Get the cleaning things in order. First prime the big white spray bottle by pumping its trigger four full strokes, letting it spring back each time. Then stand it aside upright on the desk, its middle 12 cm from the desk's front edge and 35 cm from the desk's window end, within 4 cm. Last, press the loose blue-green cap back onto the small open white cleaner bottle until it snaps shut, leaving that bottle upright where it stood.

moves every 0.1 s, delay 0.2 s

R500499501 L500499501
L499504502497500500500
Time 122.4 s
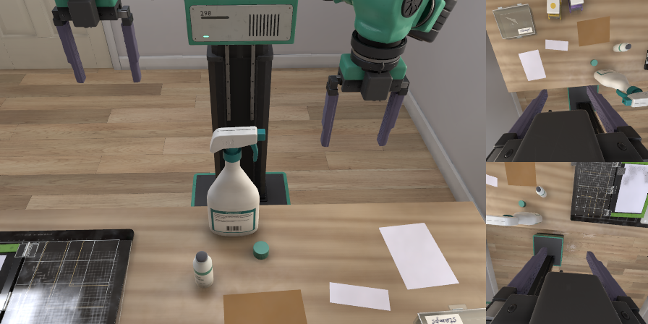C544 R442586391500600500400500498080e399557440 L541602370500600500400500497080e579572428

L496511504492501499500e513505508
L493517506487501499500
R501499502 L491521508485501499500
L490523508483502499500
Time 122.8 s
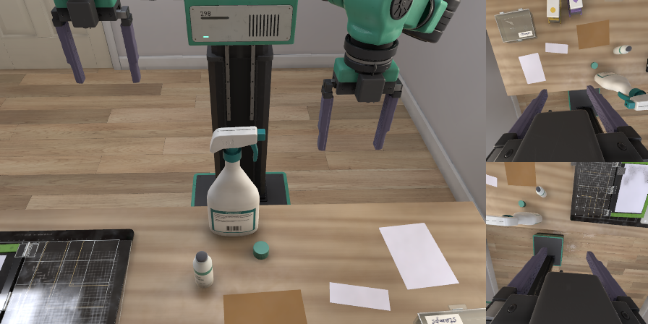C544 R442586391500600500400500498080e399557440 L540605370501600492400501498080e581573429

L488525508482502498500
L487526510481502498500
L486525511481502499500
L485524513481502499500
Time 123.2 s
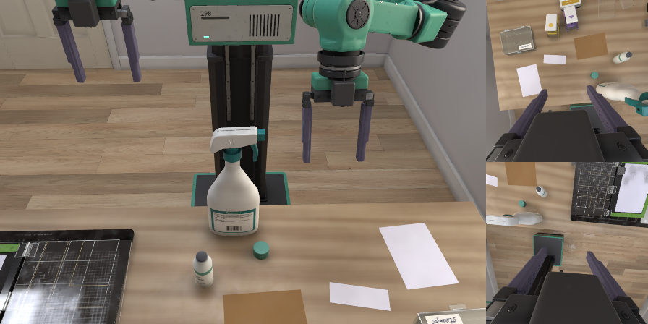C544 R442586391500600500400500498080e399557440 L535616374504594466400504500080e589579436

L485523514481501499500
L483519515481501499500
L482516516481501499500
L481511517480501499500
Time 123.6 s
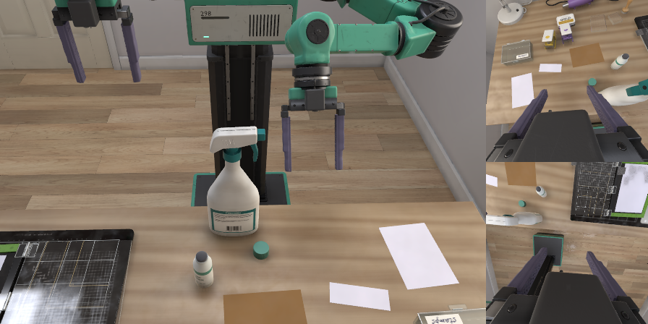C544 R442586391500600500400500498080e399557440 L529626379505581441400506501080e593587443

L480504519480501500500e490519500
L477496520480502501500e487518496
L476490520481502502500e482519494
L474485517481501502500e477519490
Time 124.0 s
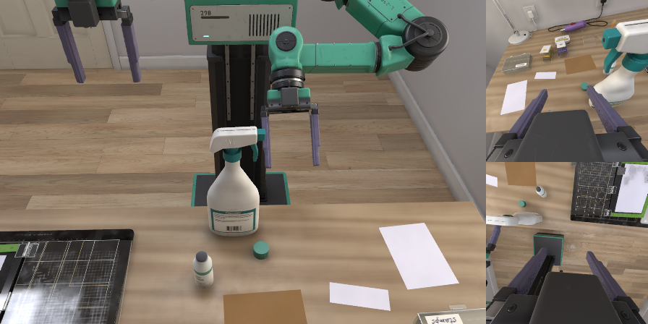C544 R442586391500600500400500498080e399557440 L520630387504561421400507500080e591596444

L471482513481501503500e471517487
L470482509483501503500e468520489
L470482505484500503500e467524495
L472483502486499503500e469523500
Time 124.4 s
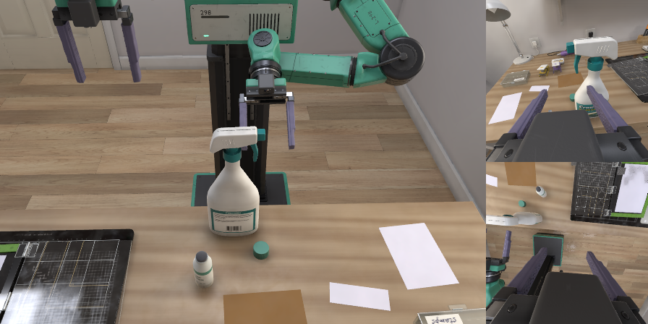C544 R442586391500600500400500498080e399557440 L508624394500537407400503501080e581604440

L476485500489499502500e473518502
L484490500493499501500e482512502
L494496500496500501500
L500499501
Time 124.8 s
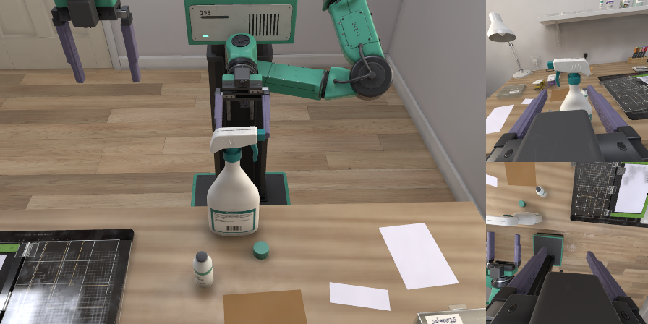C544 R442586391500600500400500498080e399557440 L496617394501519402400500499080e567614439

hold
hold
hold
hold
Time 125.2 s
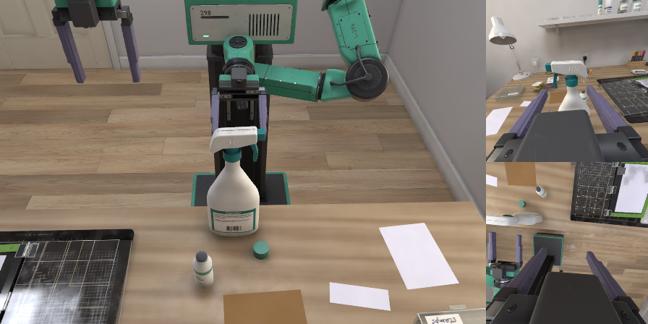C544 R442586391500600500400500498080e399557440 L495617394501517401400500499080e565615439

L501499501
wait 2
L501499500
L501500496
L501501490e503502503
L501503482e504503505
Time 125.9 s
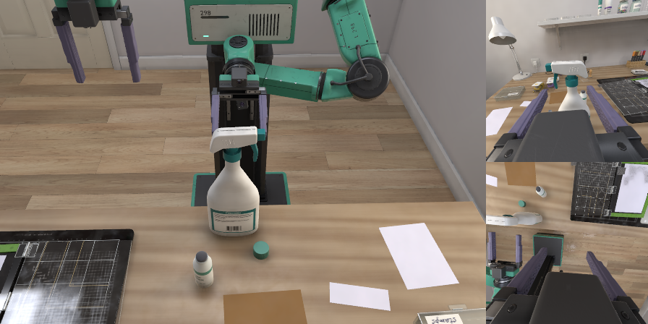C544 R442586391500600500400500498080e399557440 L495617393501517401400500499080e565615439

L501504476
L501504476
L500503479
L500502486
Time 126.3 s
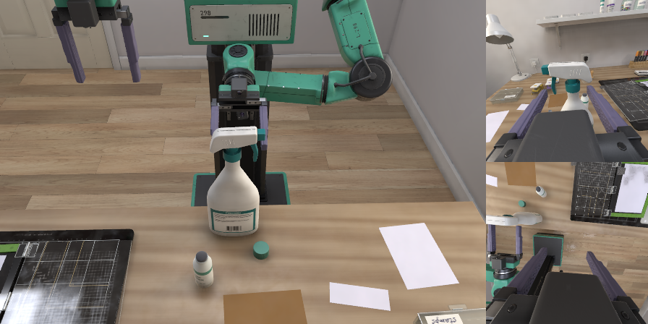C544 R442586391500600500400500498080e399557440 L496619385501517401400500499080e567615440

L500501492
L501500497
L501499500
hold
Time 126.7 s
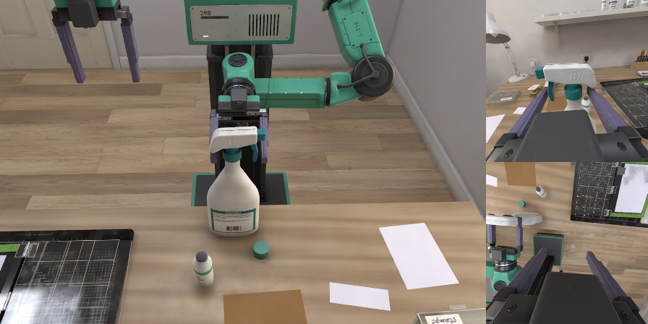C544 R442586391500600500400500498080e399557440 L495620379501517401400500499080e567614439

L501499501500500500464
hold
hold
hold
L501499501500500500518
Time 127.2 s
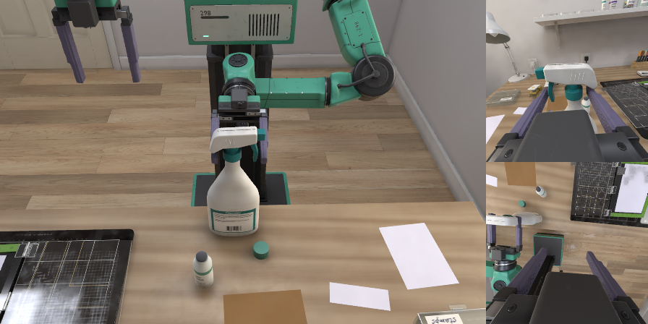C544 R442586391500600500400500498080e399557440 L496620379501517401400500499063e567614439

hold
hold
hold
hold
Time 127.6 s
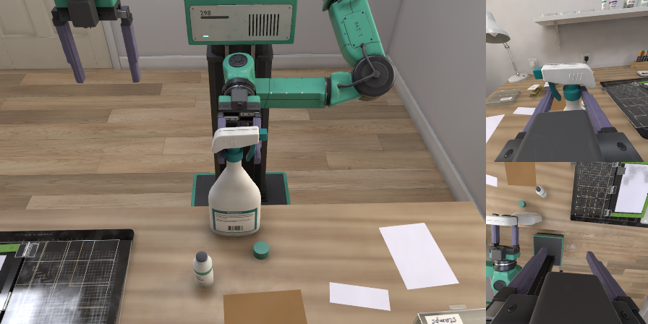C544 R442586391500600500400500498080e399557440 L496620378501517401400500499068e567614439

L500499501500500500473
hold
hold
hold
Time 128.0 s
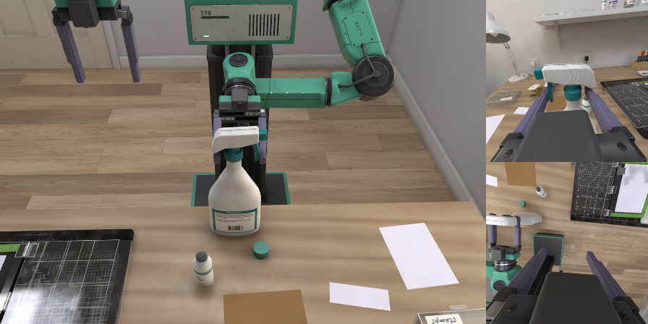C544 R442586391500600500400500498080e399557440 L496620379501517402400499499058e567614439

L500499501500500499518
hold
hold
hold
hold
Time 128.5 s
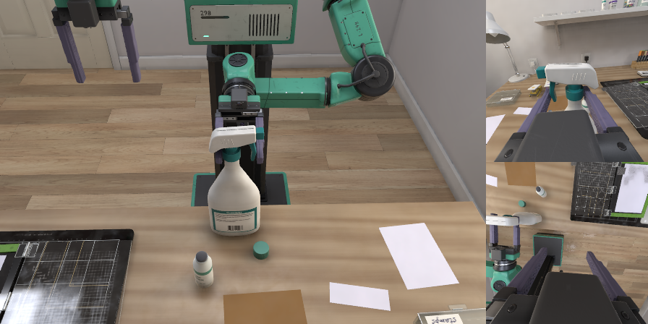C544 R442586391500600500400500498080e399557440 L496620378501518402400500499071e567614439

L500499501500500500473
hold
hold
hold
L501499501
